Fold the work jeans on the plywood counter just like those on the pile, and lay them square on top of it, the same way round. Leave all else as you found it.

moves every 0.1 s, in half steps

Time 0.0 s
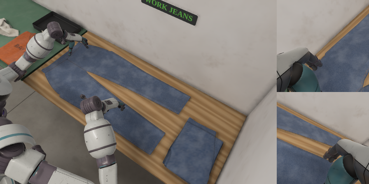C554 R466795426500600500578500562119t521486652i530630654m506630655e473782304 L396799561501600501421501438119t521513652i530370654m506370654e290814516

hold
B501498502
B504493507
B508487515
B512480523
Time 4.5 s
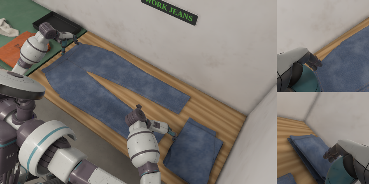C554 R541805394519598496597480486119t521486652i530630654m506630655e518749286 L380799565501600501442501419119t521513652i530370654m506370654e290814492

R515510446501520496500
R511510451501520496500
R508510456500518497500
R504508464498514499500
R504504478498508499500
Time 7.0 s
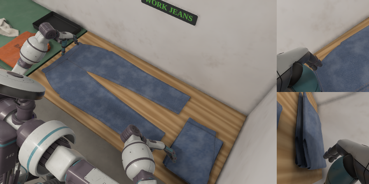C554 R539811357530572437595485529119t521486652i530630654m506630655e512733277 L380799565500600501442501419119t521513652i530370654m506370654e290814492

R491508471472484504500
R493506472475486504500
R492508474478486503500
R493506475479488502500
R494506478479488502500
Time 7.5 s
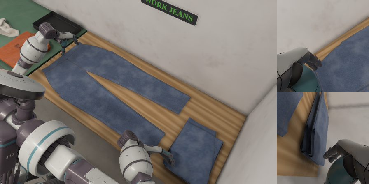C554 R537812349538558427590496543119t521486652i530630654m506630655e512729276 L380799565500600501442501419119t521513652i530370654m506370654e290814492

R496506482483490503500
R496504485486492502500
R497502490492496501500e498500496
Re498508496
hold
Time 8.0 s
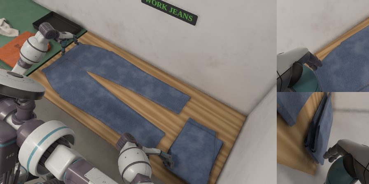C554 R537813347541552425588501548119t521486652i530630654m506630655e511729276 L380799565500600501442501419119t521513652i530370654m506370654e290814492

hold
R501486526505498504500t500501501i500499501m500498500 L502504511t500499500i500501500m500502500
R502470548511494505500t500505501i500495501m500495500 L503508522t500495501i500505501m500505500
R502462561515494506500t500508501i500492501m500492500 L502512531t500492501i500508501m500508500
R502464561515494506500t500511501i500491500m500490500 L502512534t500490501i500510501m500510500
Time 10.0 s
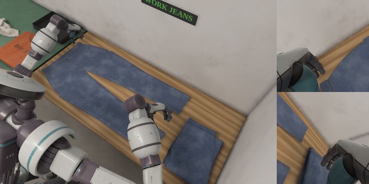C554 R539780406535588467576494565060t522518653i530598655m506598655e522758296 L385813606500600499442499418060t522482653i530402655m506402654e307806503

R503468554515492506500e511520535 L504508525t500501500
R501480533509496504500e508510523 L502504514
hold
hold
hold
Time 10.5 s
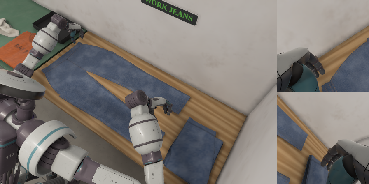C554 R539777412533590473574492566060t522518653i530598655m506598655e523761301 L385814608500600500442500418060t522482653i530402654m506402654e309805504

R500500500
hold
hold
R498502503502498501500
R495506506502498504500
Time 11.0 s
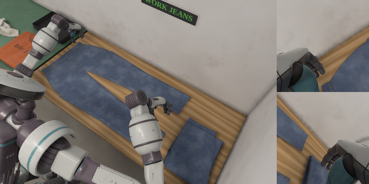C554 R538777413533591474574492567060t522518653i530598655m506598655e523761301 L386814608500600500442500418060t522482653i530402654m506402654e309805504

R496510509504496505500
R493512512506496509500
R489514515507496510500e498492489
R486518519509494514500e498488486
R483520523511492515500e497488488
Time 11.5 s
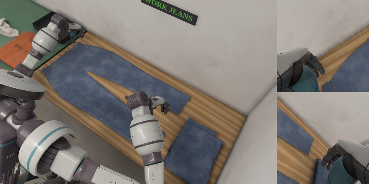C554 R535781417525595481572495570060t522518653i530598655m506598655e523760300 L385814608500600500442500418060t522482653i530402654m506402654e309805504

R482520524511492518500e497490488
R477520525515492521500e495490484
R473520527517494525500e495490484
R469520529518494526500e495488484
R466518532520494530500e495482484 L500500500
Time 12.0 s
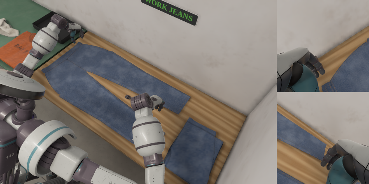C554 R527787425506600494567500574060t522518653i530598655m506598655e522758297 L386814608500600500442500418060t522482653i530402654m506402654e309805504

R464514533522496534500e494482478
R461508533526498536500e492482477
R460502535527500537500e492480477
R460496535528502540500e492478477
R462488534530504544500
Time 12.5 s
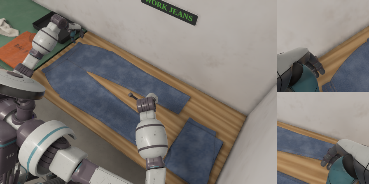C554 R515788435473595516566506575060t522518653i530598655m506598655e521754293 L385814608500600500442500418060t522482653i530402654m506402654e309805504

R464480536532506548500
R471470536533510549500
R480458535535514550500
R489450532535518553500
R502442531534522555500
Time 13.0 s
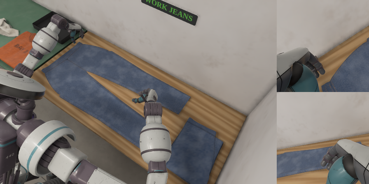C554 R508776446439565546569515570060t522518653i530598655m506598655e518750287 L386814608500600500442500418060t522482653i530402654m506402654e309805504

R519434529536526556500
R535428526539528556500
R555424520539532556500
R574424514539538561500
R595424513541542572500
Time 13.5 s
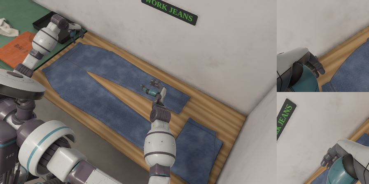C554 R521754453437509577575532557060t522518653i530598655m506598655e516743283 L385814608500600500442500418060t522482653i530402654m506402654e309805504

R613436516541542587500
R625458522540540601500
R629486523538534610500
R629508517540530611500
R628524507540528611500
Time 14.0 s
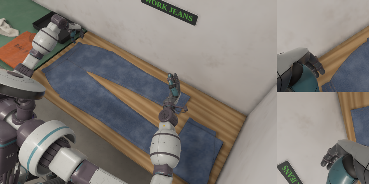C554 R556745458489442581541572557060t522518653i530598655m506598655e518758289 L386814608500600500442500418060t522482653i530402654m506402654e309805504

R630526499542528608500
R633522491548528604500
R632518485552528602500
R626520483555528600500e497580558
R615522485557528599500e497578565
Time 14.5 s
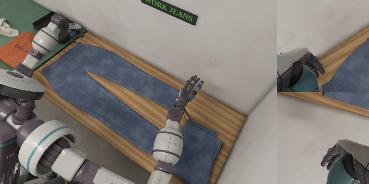C554 R594750453566439544493554584060t522518653i530598655m506598655e518779301 L386814608500600500442500418060t522482653i530402654m506402654e309805504

R600538489555526597500e496572569
R584552494555522595500e495562571
R568566502555522595500
R555576510552522595500
R541584518549522595500
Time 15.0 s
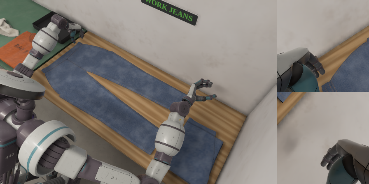C554 R615769452599503511489497599060t521518653i530598655m506598655e517796320 L386814608500600500442500418060t522482653i530402654m506402654e309805504

R531584522543524594500e501528583
R518576526535526585500e506510579
R508562526526524576500e508498573
R495552526519522569500e509492569
R485542527515520563500e508490563
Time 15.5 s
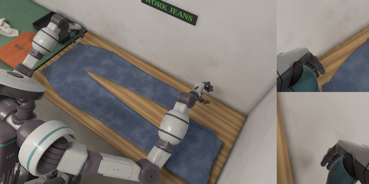C554 R617790458574567501523474594060t521518653i530598655m506598655e518799340 L386814608500600500442500418060t522482653i530402654m506402654e309805504

R479534529513520557500e508488560
R473526530511518553500e506484556
R468520531509516549500e505484554
R464512528508514546500e505482548
R463510527505512544500e504484545
